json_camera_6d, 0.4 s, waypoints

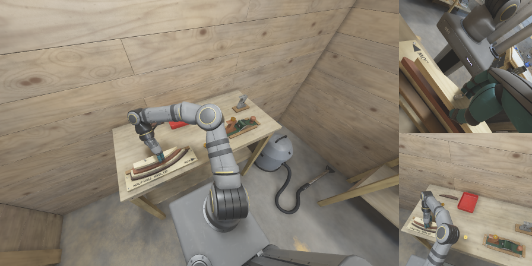R -194 116 652, -4 65 76, 58 63 -52, 28, tips 14 16 105, 18 57 105, 4 57 105. Base. Camera 1554, 0 -63 -77
{"arm": {"position": [-0.194, 0.116, 0.652], "rotation": [0.816, -0.414, 0.402, 0.576, 0.634, -0.516], "gripper": 0.028, "thumb": [0.014, 0.016, 0.105], "index": [0.018, 0.057, 0.105], "middle": [0.004, 0.057, 0.105]}, "base": [0.000, 0.000, 0.000]}

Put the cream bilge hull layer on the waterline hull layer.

{"arm": {"position": [-0.195, 0.124, 0.661], "rotation": [0.816, -0.413, 0.403, 0.576, 0.634, -0.516], "gripper": 0.013, "thumb": [0.015, 0.035, 0.100], "index": [0.018, 0.046, 0.102], "middle": [0.004, 0.049, 0.102]}, "base": [0.000, 0.000, 0.000]}
